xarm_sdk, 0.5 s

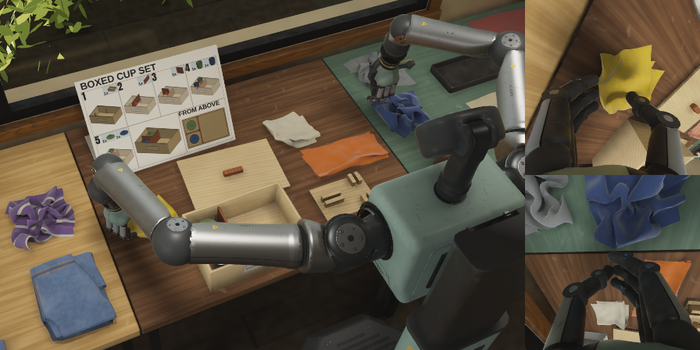R 648 -249 106, 14 0 -99, -99 -1 -14, 0, tips 0 -7 145, 23 3 146, 0 7 148, -23 2 146. L 516 584 55, 17 -26 -95, 51 -81 30, 40, tips 0 30 145, 23 -28 147, 0 -28 147, -23 -28 147. Base. Camera -522 772 1554, 55 -30 -78, -42 -91 5
right.set_servo_cartesian([648.0, -249.4, 106.0, -172.1, 0.1, -89.5])
right.set_gripper_position(0)
right.move_thumb(0.0, -7.0, 145.0)
right.move_index(23.0, 3.1, 146.4)
right.move_middle(0.0, 7.4, 147.8)
right.move_ring(-23.0, 2.4, 146.2)
left.set_servo_cartesian([516.2, 584.3, 55.4, 162.3, -0.3, 32.1])
left.set_gripper_position(267)
left.move_thumb(0.0, 29.5, 144.9)
left.move_index(23.0, -28.1, 147.0)
left.move_middle(0.0, -27.7, 146.6)
left.move_ring(-23.0, -27.9, 147.0)
base.move(0.0, 0.0, 0.0)

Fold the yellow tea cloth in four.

right.set_servo_cartesian([648.2, -249.5, 105.8, -172.0, 0.2, -89.5])
right.move_thumb(0.0, -4.1, 144.0)
right.move_index(23.0, 3.2, 146.3)
right.move_middle(0.0, 3.8, 146.8)
right.move_ring(-23.0, 2.3, 146.2)
left.set_servo_cartesian([516.6, 579.8, 65.5, 164.1, 0.2, 38.2])
left.set_gripper_position(271)
left.move_thumb(0.0, 30.0, 144.8)
left.move_index(23.0, -28.3, 146.9)
left.move_middle(0.0, -27.8, 146.5)
left.move_ring(-23.0, -28.1, 146.9)
base.move(-0.1, 0.1, 0.0)
